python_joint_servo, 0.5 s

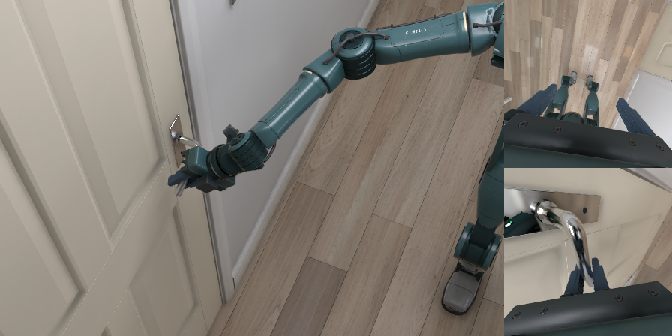R joints 61 65 -64 49 -143 59 -25, 502 -761 984, 22 -71 -67, -29 61 -74, 16. L joints 108 12 -84 103 -71 95 -88, 351 -21 1147, 0 0 -100, 0 -100 0, 110. Torso joints 452. Camera 1253 -184 2480, -48 -25 -84, -41 91 -4
right.servo_j([1.068, 1.142, -1.111, 0.857, -2.501, 1.026, -0.438])
right.gripper.move(0.016)
left.servo_j([1.877, 0.216, -1.474, 1.789, -1.241, 1.659, -1.539])
left.gripper.move(0.110)
torso.move(0.452)

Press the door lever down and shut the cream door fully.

right.servo_j([0.976, 1.262, -1.061, 1.010, -2.509, 0.850, -0.195])
right.gripper.move(0.000)
left.servo_j([1.878, 0.211, -1.475, 1.783, -1.241, 1.660, -1.540])
